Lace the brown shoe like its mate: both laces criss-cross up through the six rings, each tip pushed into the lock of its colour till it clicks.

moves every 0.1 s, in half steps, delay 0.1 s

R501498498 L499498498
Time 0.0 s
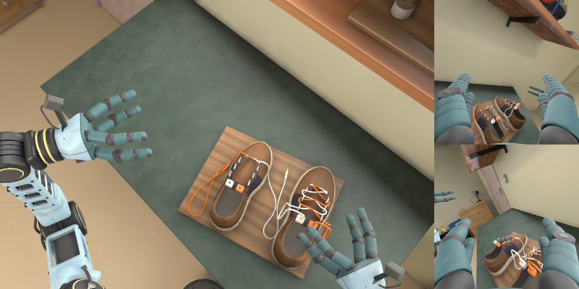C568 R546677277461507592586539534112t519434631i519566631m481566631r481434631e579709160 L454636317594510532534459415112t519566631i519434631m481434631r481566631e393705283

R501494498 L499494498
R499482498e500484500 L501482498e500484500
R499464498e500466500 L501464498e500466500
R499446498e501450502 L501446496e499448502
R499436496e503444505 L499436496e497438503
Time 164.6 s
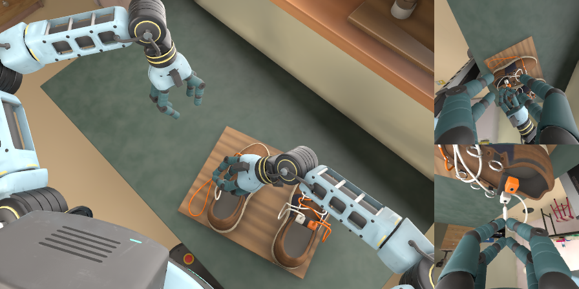C568 R489705311430570510486499401000t519491631i519506632m481505632r481494632e576651248 L468671346514597480583500556040t518528631i519472631m481472631r481528631e387623337

R500504500495500505500
R500504500495500505500
R501504498
R501506498497500503500
R501508498
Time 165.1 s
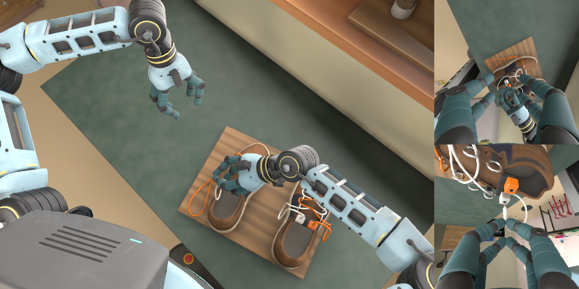C568 R489706311427568507486496401000t519491631i519506632m481505632r481494632e575652248 L468671346514597480583500556040t518528631i519472631m481472631r481528631e387623337

hold
R501506498
hold
hold
hold
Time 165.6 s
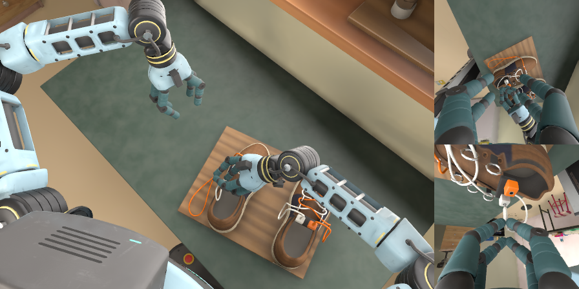C568 R490707312427568506486495401000t519491631i519506632m481505632r481494632e575653248 L468671346514597480583500556040t518528631i519472631m481472631r481528631e387623337

R499506498t500514494i500478488m500480489r500520489
R499508498t500516493i500475486m500477487r500523487
R497512497t500516492i500475485m500477486r500523486
R497516497
R497518497e496500507
R498518499e496502507
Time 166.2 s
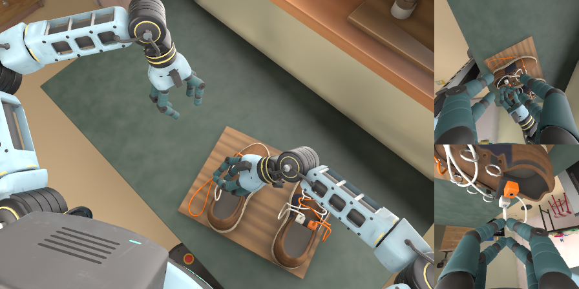C568 R489708311427568507486495401000t518492631i519506632m481504632r481494631e575654248 L468671346514597480583500556040t518528631i519472631m481472631r481528631e387623337

R498514499
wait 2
R499504498
R499502498r500523487
R501500498t500508495i500485491m500486491r500514492
Rt500495499i500503498m500504498r500497498
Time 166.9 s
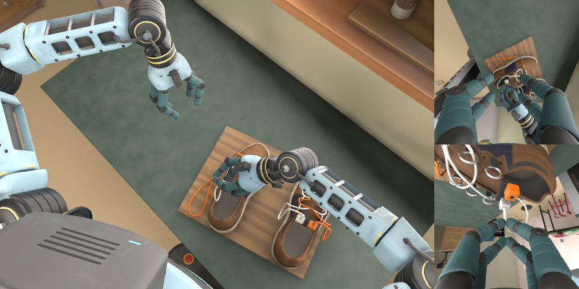C568 R489709312427568507486495401000t518492631i519506632m481504632r481494631e575653249 L468671346514597480583500556040t518528631i519472631m481472631r481528631e387623337

Rt500487500i500515499m500517499r500484499 L501498498
Rt500485501i500518500m500518500r500483500
R501498496m500514501
R503498497t500496500i500507500
R507498496i500502500
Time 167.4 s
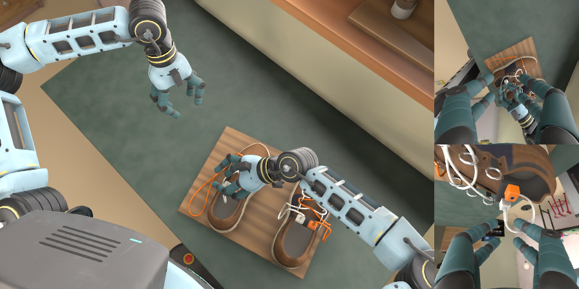C568 R489709312427568506486494401028t518477631i519521631m481520631r481479631e575653249 L468671346514597480583500556040t518528631i519472631m481472631r481528631e387623337

R509498496
R511498497
R511500497
R511500499
R509500498
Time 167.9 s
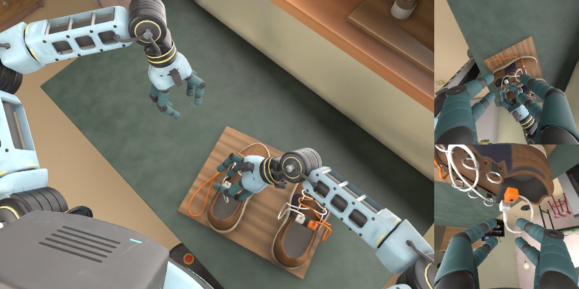C568 R491709311427568506486495401031t518477631i519523631m481523631r481477631e575653247 L468671346514597480583500556040t518528631i519472631m481472631r481528631e387623337

hold
hold
hold
R506498493
R513496489
R527494482
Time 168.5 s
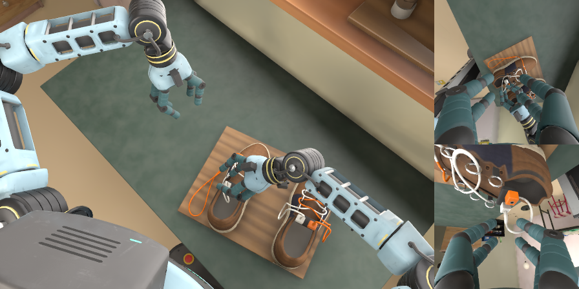C568 R493709311427568506486495401031t518477631i519523631m481523631r481477631e576653247 L468671346514597480583500556040t518528631i519472631m481472631r481528631e387623337

R539490479
R544480481
R544466489
R541444502
R535426517
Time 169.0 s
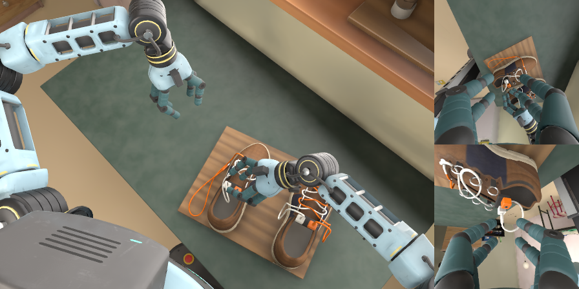C568 R500706308427568507486495401031t518477631i519523631m481523631r481477631e578652240 L468671346514597480583500556040t518528631i519472631m481472631r481528631e387623337

R530412527
R525408529
R520420526
R514440518
R508462510
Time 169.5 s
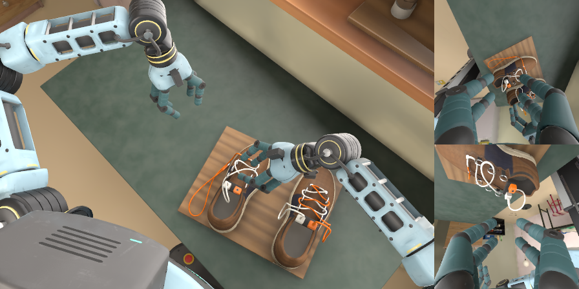C568 R506690313427568507486495401031t518477631i519523631m481523631r481477631e579646240 L468671346514597480583500556040t518528631i519472631m481472631r481528631e387623337

hold
hold
R501498498
hold
hold
R506494500503502505500t500505500i500495500m500495500r500505500 L507508498500498500500t500490500i500510500m500505500r500490500
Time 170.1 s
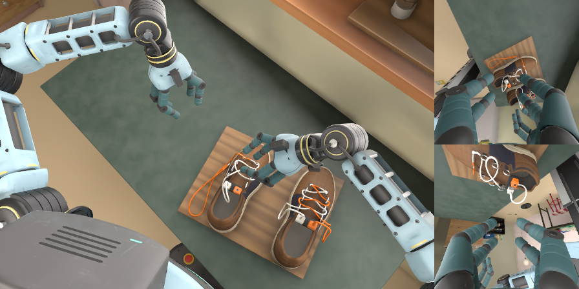C568 R507686314427568506486495401031t518477631i519523631m481523631r481477631e579645241 L468671346514597480583500556040t518528631i519472631m481472631r481528631e387623337

R514488502506506510500 L515520498500496500500
R529478508511512521500i500495500m500495500 L531542500498492499500t500495500i500505500m500505500r500495500
R541468511516516533500i500498500m500499500 L547562502499488498500t500497500i500504500m500505500r500496500
R556456515521522545500t500504499i500494498m500493498r500506498 L565582503497482497500m500505500
R566448517525526554500t500502500i500498500m500498500r500503500 L578598504497478495500i500503499m500503499r500496499
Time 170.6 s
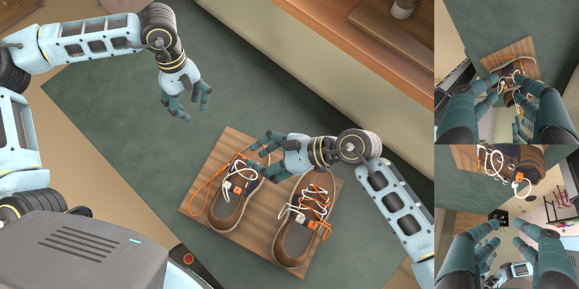C568 R512682316420558515480499402020t518482631i519518631m481518631r481481631e580647236 L473678347515597479580500560023t518519631i519480631m481478631r481520631e390624338

R573444519528528559500t500505499i500492498m500492498r500507498 L586608504497476495500t500497500i500505499m500504499r500495499
R575444520529530562500t500499501i500501501m500501501r500498501 L586612504497474495500t501500500i500501500m500502500r500499500
R577444520529532563500t500504499i500493498m500493498r500507498e500530452 L578612504497476495500r500501500
R575444520531532564500t500499501i500503501m500503501r500498501e497534458 L565610503497478495500t500501500i500498501
R573446521531532564500e494536467 L544606499499484496500
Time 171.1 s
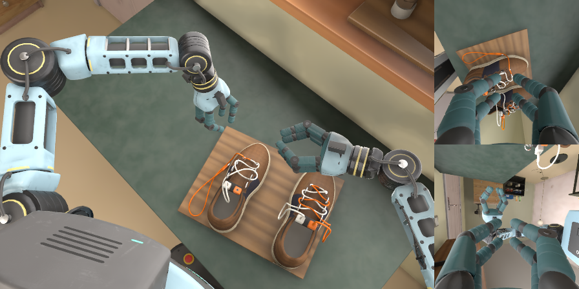C568 R526670321410517539461505408010t518486630i519512630m481512630r481487630e581654223 L490699348520596479570501572018t519518631i519483631m481482631r481517631e404631343

R571448521529532563500 L523600498499488496500i500499500
R565452519528530559500 L502596494
R558458517526526552500 L487592493e508532502
R542466513520522542500m500501500 L482584491e501532502
R530476510515516531500 L484576492e504528501
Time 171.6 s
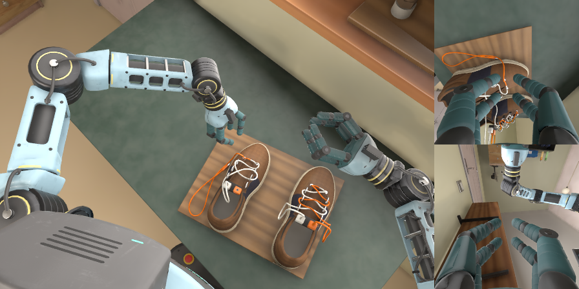C568 R540659325421474555442503418015t518484631i519516631m481515631r481484631e580661218 L493719347523595479565501576020t518518631i519482631m481482631r481518631e410640344

L490562491e506526500
R508492502504504509500e497512505 L496548493e510524501
Re498502506 L500532494
L500520494
L499510496
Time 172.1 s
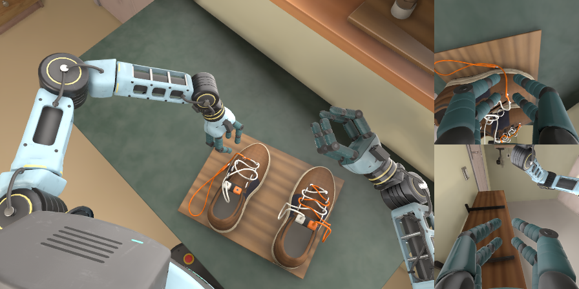C568 R543657326427463558438500422015t518484631i519516631m481516631r481484631e579664218 L492730346523595479565501576020t518518631i519482631m481482631r481518631e411645344

hold
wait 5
R494498498 L496498499
hold
hold
R496498499
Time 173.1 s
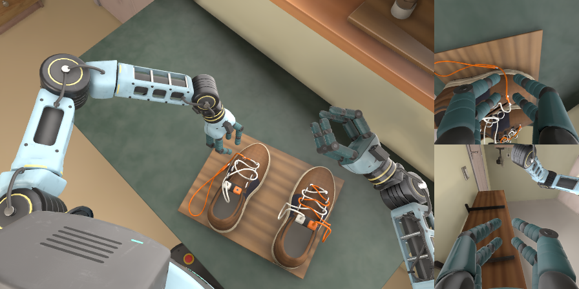C568 R543657326427463558438500422015t518484631i519516631m481516631r481484631e579664218 L492731346523595480565500576020t518518631i519482631m481482631r481518631e411645344

L498500499
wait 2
L499504498
L501510496502498501500
L504520493
L504526491
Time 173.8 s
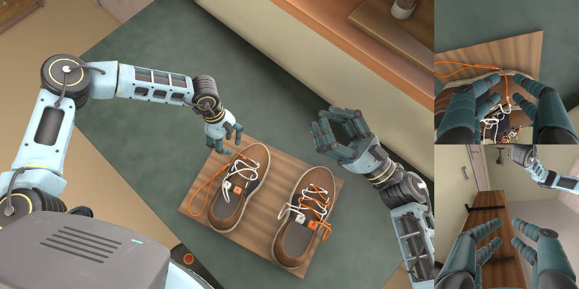C568 R543656326427463558438500422015t518484631i519516631m481516631r481484631e579664219 L492732345523595480565500576020t518518631i519482631m481482631r481518631e411646344

L506530491
L506532493
L506528493
L503522495
L501514496
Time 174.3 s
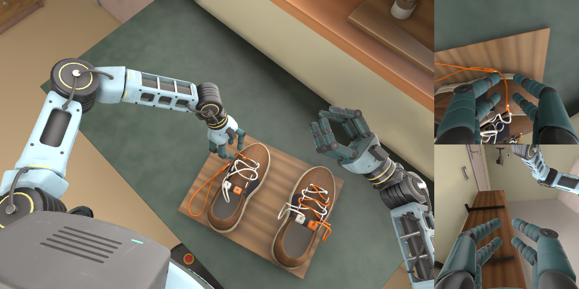C568 R543656326427463558438500422015t518484631i519516631m481516631r481484631e579664219 L494738344523595480564500577020t518518631i519482631m481482631r481518631e414649344

hold
hold
Lt500495500i500505500m500505500r500496500
hold
Lt500495500m500505500r500496500
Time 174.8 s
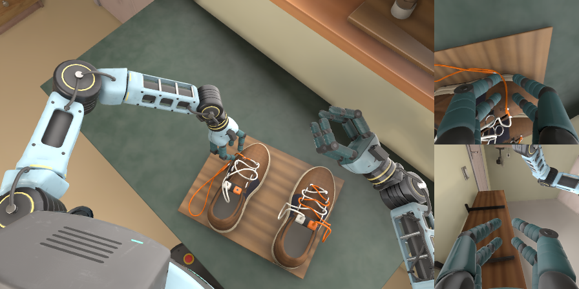C568 R543656326427463558438500422015t518484631i519516631m481516631r481484631e579664219 L494740344523595480564500577015t518516631i519484631m481484631r481517631e415650344

Lt500495500i500505500m500505500r500496500
Lt500495500i500505500m500505500r500496500
Lt500495500i500505500m500505500r500496500
Lt500495500i500505500m500505500r500496500
Lt500495500i500505500m500505500r500496500
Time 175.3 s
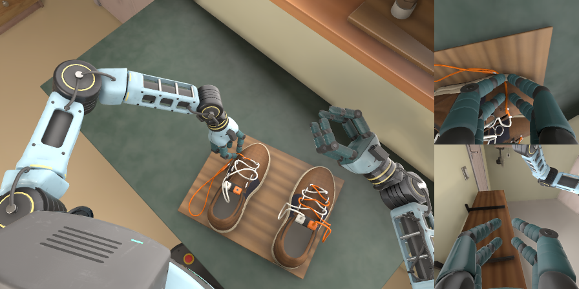C568 R543656326427463558438500422015t518484631i519516631m481516631r481484631e579664219 L494740344523595480564500577001t518508631i519491631m481491631r481511631e415650344

Lt500495500i500505500m500505500r500496500
Lt500494500i500506500m500506500r500495500
Li500507499m500507499r500494499
Lr500493499
Lt500495497i500507497m500506497r500494497
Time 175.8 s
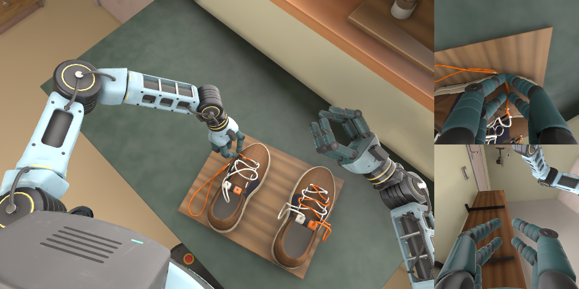C568 R543656326427463558438500422015t518484631i519516631m481516631r481484631e579664219 L494740344523595480564500577000t518505633i519492633m481493633r481510633e415650344

Lt500493497i500510496m500509496r500491497
hold
Lt500493497
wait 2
L498494499
L498488499
L498476499501500498500
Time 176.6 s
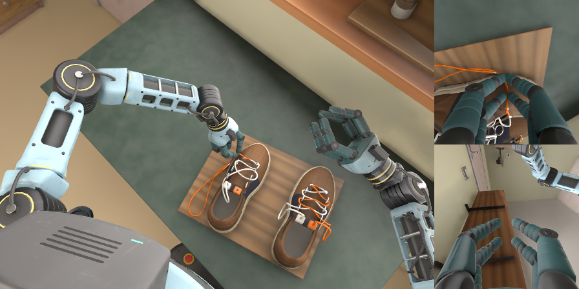C568 R543656326427463558438500422015t518484631i519516631m481516631r481484631e579664219 L494739344523595481564500577000t518504633i519493633m481493633r481510633e415650344

L500470500501502496500
L502466501503508488500
L504470501506516479500
L508474500508524469500
L510480501510532461500
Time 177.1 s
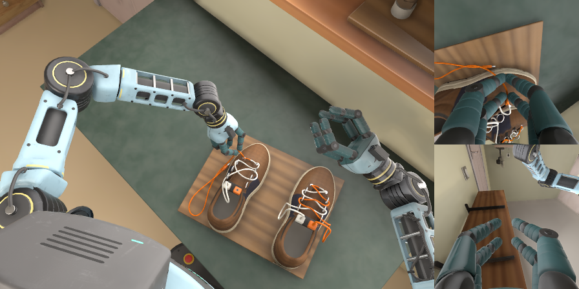C568 R543656326427463558438500422015t518484631i519516631m481516631r481484631e579664219 L495734344529594481568494573000t518504633i519493633m481493633r481510633e412648344

L513484499511536457500
L513486499512538454500
L513488497511540451500
L513492497511540449500
L513494499514542446500
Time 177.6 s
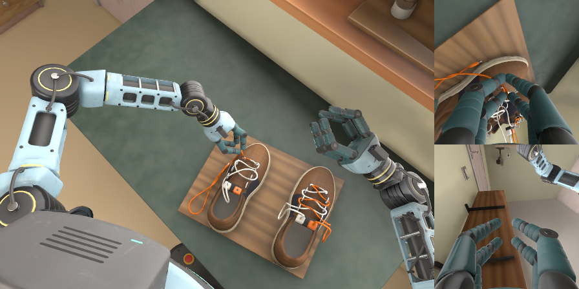C568 R543656326427463558438500422015t518484631i519516631m481516631r481484631e579664219 L499731344550583477578467553000t518504633i519493633m481493633r481510633e403652343

L514498502515544442500
L515500500516546440500
L515500500516548440500
L513498497516548440500
L515498498516548438500
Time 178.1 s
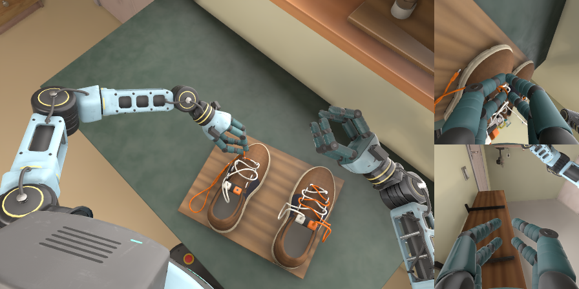C568 R543656326427463558438500422015t518484631i519516631m481516631r481484631e579664219 L502730344570562464571434524000t518504633i519493633m481493633r481510633e397666339

L516498496516548438500
L516496496516548438500
L516496494516546440500
L514494493514542446500
L512494493512534456500
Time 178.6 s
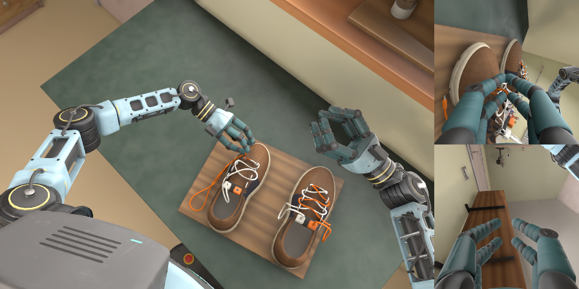C568 R543656326427463558438500422015t518484631i519516631m481516631r481484631e579664219 L506729343575536444542409497000t518504633i519493633m481493633r481509633e404679333

L508496494509526467500
hold
hold
L499496498501502496500
hold
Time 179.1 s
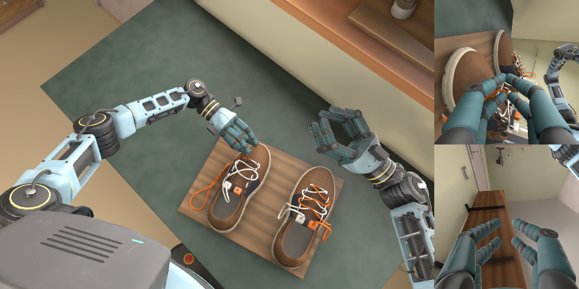C568 R543656326427463558438500422015t518484631i519516631m481516631r481484631e579664219 L507728342572526435524404488000t518504633i519493633m481493633r481509633e415683331

hold
L499498498
hold
hold
hold
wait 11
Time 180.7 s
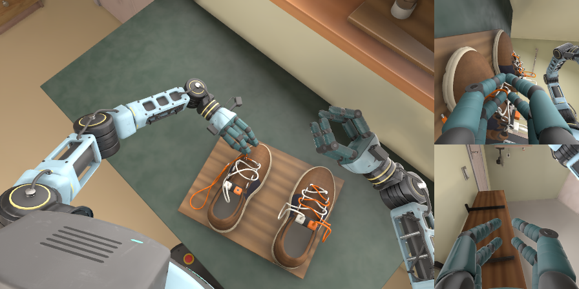C568 R543656326427463558438500422015t518484631i519516631m481516631r481484631e579664219 L507728342572526435523404488000t518504633i519493633m481493633r481509633e415683331

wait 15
Lt500495498i500507497m500508497r500494497
Lt500503499i500501498m500501498r500499498
Lt500510499i500494498m500494498r500505498
Lt500511499i500492498m500491498r500506499
Lm500491498r500507499
Lm500495500r500504500
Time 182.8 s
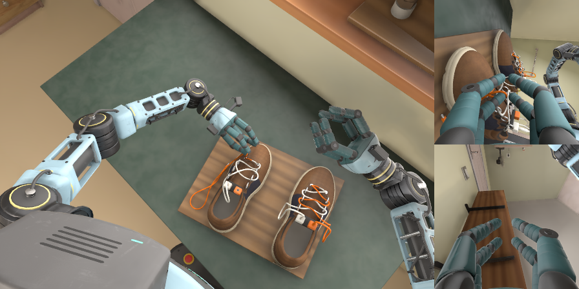C568 R543656326427463558438500422015t518484631i519516631m481516631r481484631e579664219 L507728342572526435523404488007t518512632i519489631m481489631r481513631e415683331

Lm500498500
hold
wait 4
L501500496
L505498495
L510498492
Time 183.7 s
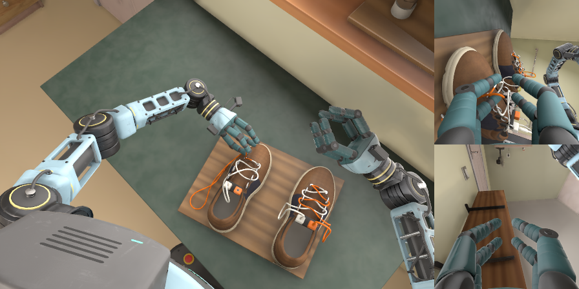C568 R543656326427463558438500422015t518484631i519516631m481516631r481484631e579664219 L508728342572526435523404488015t518516632i519484631m481484631r481516631e415683331

L513498489
L516496488
L516494488
L513488491
L510480492m500501500
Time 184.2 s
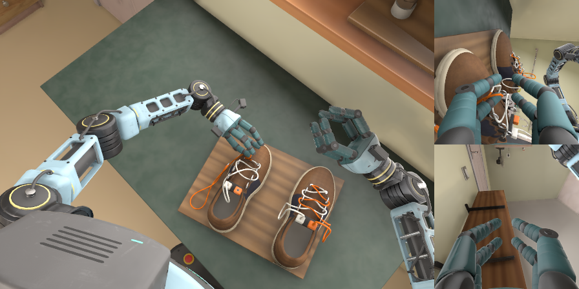C568 R543656326427463558438500422015t518484631i519516631m481516631r481484631e579664219 L511728340572526435523404488015t518516632i519484631m481483631r481516631e417683331

L508472494m500502500
L508464494
L506460493
L508456494
L506452493m500502499
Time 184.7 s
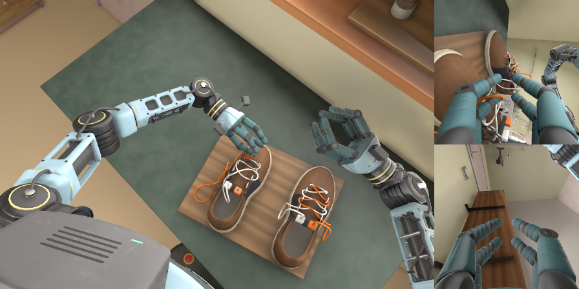C568 R543656326427463558438500422015t518484631i519516631m481516631r481484631e579664219 L513722339572526435524404488015t518516632i519484631m481484631r481516631e415682332

L505448495500498500500m500501500
L505440495502496501500m500500499
L505432495504494501500m500499500
L505422497506490502500e466466520
L505414497505490503500
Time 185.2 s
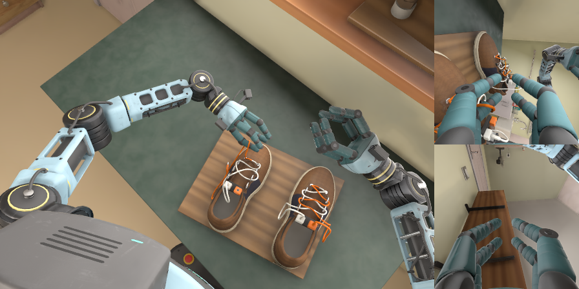C568 R543656326427463558438500422015t518484631i519516631m481516631r481484631e579664219 L515711339573527438525404487015t518516632i519484631m481484631r481516631e411678334

L505412497505488503500
L505410497505488503500
L505410497507488504500
L505410497507488504500
L505410497506490502500
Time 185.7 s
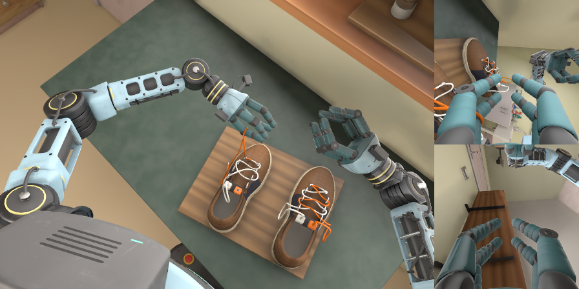C568 R543656326427463558438500422015t518484631i519516631m481516631r481484631e579664219 L516694339577532445529405485015t518516632i519484631m481484631r481516631e404670338

L505410497506490502500
L505410497504492501500m500501500
L505410497504494501500
L507410498502496501500
L507410498502496501500e507452512
